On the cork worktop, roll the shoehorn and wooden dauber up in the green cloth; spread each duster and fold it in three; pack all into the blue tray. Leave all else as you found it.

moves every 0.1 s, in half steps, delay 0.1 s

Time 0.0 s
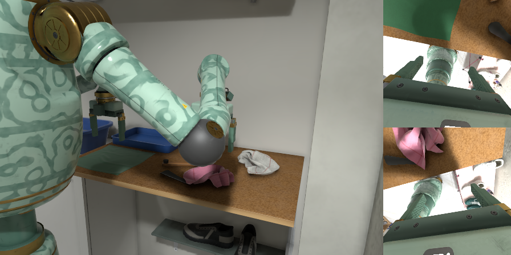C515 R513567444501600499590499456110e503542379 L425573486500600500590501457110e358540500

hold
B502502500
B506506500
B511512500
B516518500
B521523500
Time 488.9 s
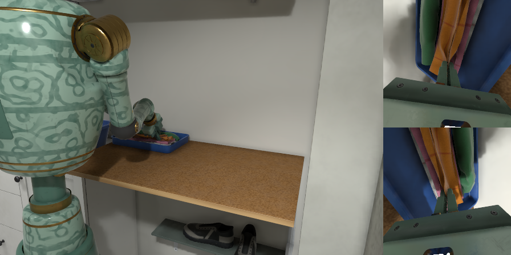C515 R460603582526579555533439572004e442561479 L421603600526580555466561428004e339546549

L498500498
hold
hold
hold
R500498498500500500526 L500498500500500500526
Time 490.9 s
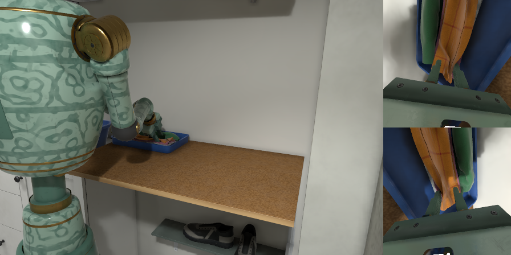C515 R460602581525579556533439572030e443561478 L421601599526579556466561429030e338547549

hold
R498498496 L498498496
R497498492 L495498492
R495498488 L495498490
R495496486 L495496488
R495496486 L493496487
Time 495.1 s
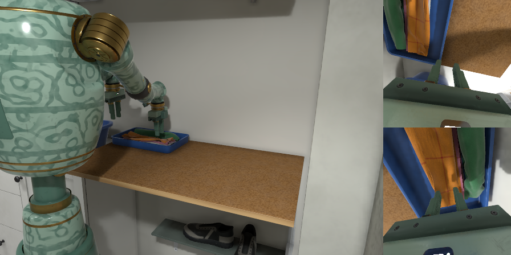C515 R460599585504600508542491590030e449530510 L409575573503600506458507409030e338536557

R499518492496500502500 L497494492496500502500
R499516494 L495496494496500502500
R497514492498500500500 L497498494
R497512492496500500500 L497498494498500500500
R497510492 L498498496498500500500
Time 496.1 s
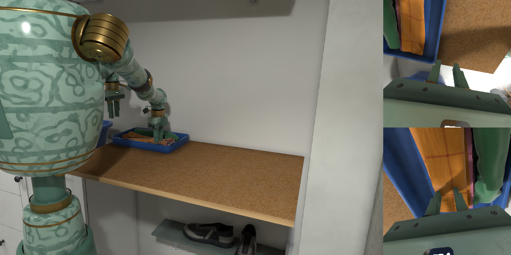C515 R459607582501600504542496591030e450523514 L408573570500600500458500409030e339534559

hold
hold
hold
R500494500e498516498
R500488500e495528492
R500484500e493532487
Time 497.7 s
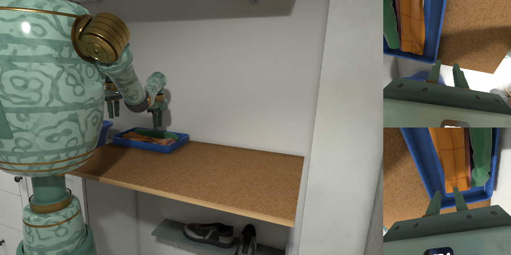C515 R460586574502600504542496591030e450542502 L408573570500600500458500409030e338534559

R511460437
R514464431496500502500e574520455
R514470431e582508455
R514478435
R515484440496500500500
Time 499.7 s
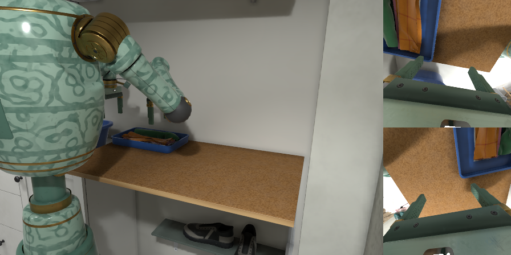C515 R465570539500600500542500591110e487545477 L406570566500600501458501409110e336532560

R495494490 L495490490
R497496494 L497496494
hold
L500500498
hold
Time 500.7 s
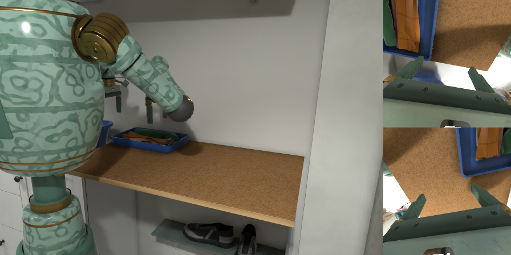C515 R464569537500600500542500591110e489544477 L405569564500600501458500409110e335531561

done
